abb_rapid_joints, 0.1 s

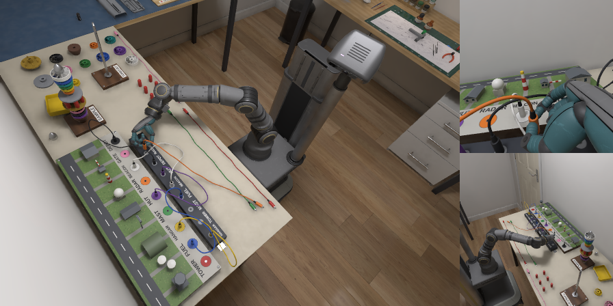R joints 18 23 -25 76 73 66 -20, 573 -157 73, 32 74 -59, 92 -39 1, 2, tips 15 29 90, 16 49 92, 5 38 54. Torso joints 231. Base. Camera 805 411 987, -43 -33 -84, -75 65 13
MoveAbsJ [18.3,23.2,-25.0,76.4,72.5,65.9,-19.8], vmax, fine, tool0;
g_MoveTo 2.0;
Set_thumb [14.7,28.7,90.1];
Set_index [15.7,49.1,91.8];
Set_middle [5.5,37.6,53.7];
Set_torso [231.0];
Set_base [0.0,0.0,0.0];

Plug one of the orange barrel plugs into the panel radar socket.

MoveAbsJ [18.6,23.7,-24.4,78.0,73.9,65.5,-21.3], vmax, fine, tool0;
g_MoveTo 0.0;
Set_thumb [14.9,32.8,88.2];
Set_index [16.2,44.6,89.4];
Set_middle [5.5,37.5,53.8];
